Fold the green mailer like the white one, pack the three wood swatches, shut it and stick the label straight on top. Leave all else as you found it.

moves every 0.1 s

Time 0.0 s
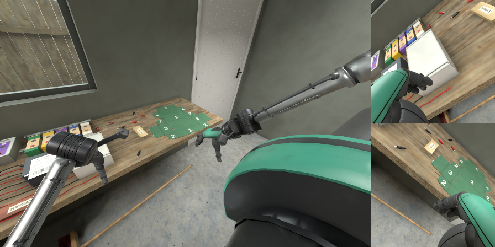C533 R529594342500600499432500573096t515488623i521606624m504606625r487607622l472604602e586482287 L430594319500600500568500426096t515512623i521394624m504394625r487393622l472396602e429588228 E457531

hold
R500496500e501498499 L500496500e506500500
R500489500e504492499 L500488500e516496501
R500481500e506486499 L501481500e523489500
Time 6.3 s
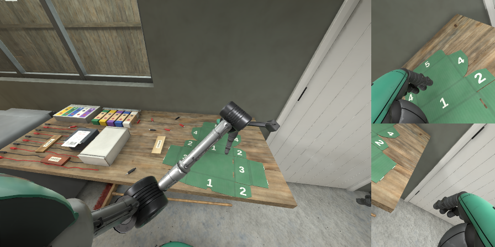C538 R615592267499600500527500596096t515488623i521606624m504606625r487607622l472604602e600482186 L544592339501600500472500404096t515512623i521394624m504394625r487393622l472396602e473590282 E516537

E489509
E467528
E445547
E437554
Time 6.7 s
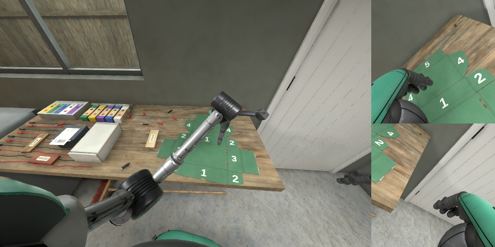C543 R611590279499600500517500599096t515488623i521606624m504606625r487607622l472604602e603480197 L533591343500600500482500402096t515512623i521394624m504394625r487393622l472396602e468589281 E510541

E452542
hold
hold
hold
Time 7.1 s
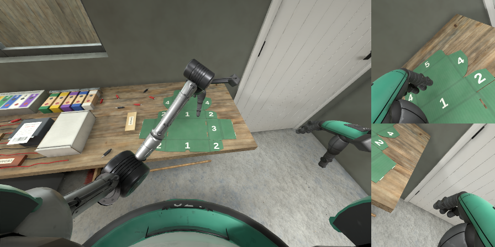C551 R601587299499600500501500600096t515488623i521606624m504606625r487607622l472604602e607478216 L514588349500600500498500400096t515512623i521394624m504394625r487393622l472396602e460586276 E501549

hold
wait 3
Li499500500m500505500r500501500
Li497500500m500529496r500518501l500505503
Li496500500m501554477r501547490l503533506
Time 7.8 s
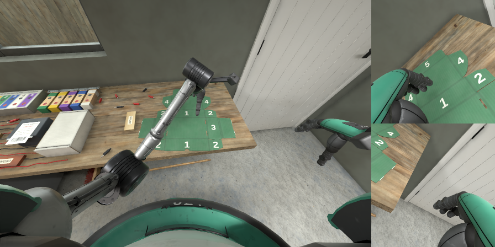C552 R601587299499600500500500600096t515488623i521606624m504606625r487607622l472604602e607478217 L513588350500600500498500400096t515512623i520394624m504403625r487397622l472396603e460586276 E501550

Li495500500m502553460r502563461l507560489
Lm502532455r502545449l507558460
Lr501519456l502531454
Lm500501489r501503480l501507471
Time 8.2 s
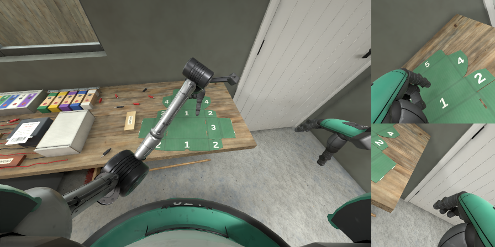C552 R601587299499600500500500600096t515488623i521606624m504606625r487607622l472604602e607478217 L513588350500600500499500400072t515512623i515395624m506456578r489459574l478463572e460586276 E501550

Lm500501496r501500494l500499489
Lr500500498l501499496
hold
Rm500499500 Lr500500499
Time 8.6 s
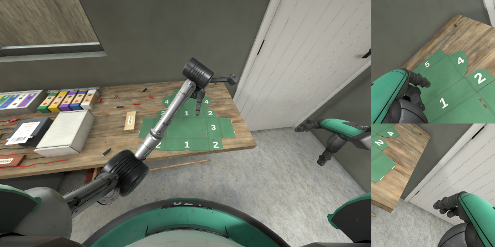C552 R601587299499600500500500600096t515488623i521606624m504606625r487607622l472604602e607478217 L513588350500600500498500400072t515512623i515395624m506457574r490460567l479461560e460586276 E501550

Ri498500500m500485500r500492501l500499501 Ll500500499
Ri496500500m500453485r500462496l502480507
Ri495500500m501445465r502437471l505448498
Rm502457453r502446450l507437471
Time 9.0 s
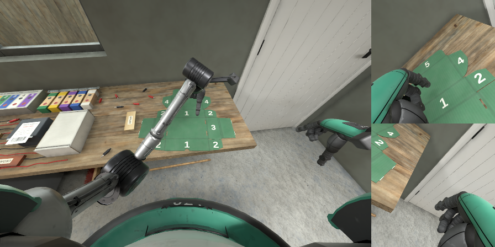C552 R601587299499600500500500600077t515488623i517605624m505554602r488554607l475567607e607478217 L513588350500600500498500400072t515512623i515395624m506457574r490460566l478461560e460586276 E501550

Ri498500500m502481464r502472451l505458452
Rr501495472
Rm501499494l500500482
Rm500500498r500501497
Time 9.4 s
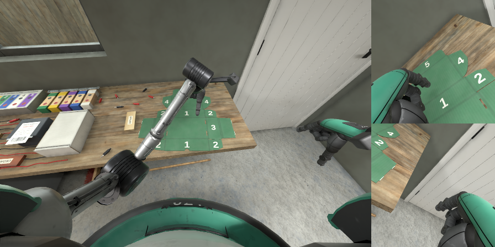C552 R601587299499600500500500600072t515488623i516605624m506544575r490540567l478539561e607478217 L513588350500600500498500400072t515512623i515395624m506457574r490460566l478461560e460586276 E501550

Rr500500498l501500498
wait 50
R501500501
R502500505501499499500
R503501509501498498500
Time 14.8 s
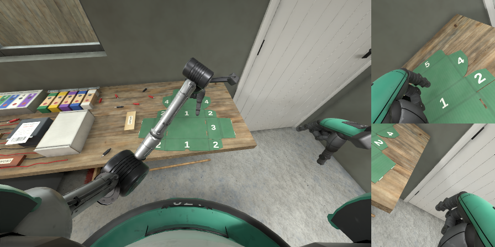C552 R601587301500600500499500600072t515488623i516605624m506544575r490540566l479539560e608478217 L513588350500600500498500400072t515512623i515395624m506457574r490460566l478461560e460586276 E501550

R505502514502497498500e514515501
R507504518503497497500e519522500
R507504523503496497500e522527501
R507505526503495496500e522530505
